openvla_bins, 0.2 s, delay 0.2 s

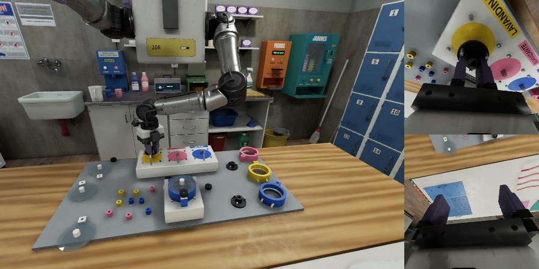R -177 -225 303, -2 91 42, 98 -6 18, 94. L -209 63 787, -2 91 42, 76 -26 60, 21. Base. Camera 504, 2 -91 -42

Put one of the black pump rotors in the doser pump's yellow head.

128 128 128 128 128 128 255 128 132 130 128 128 128 0 128 128 128
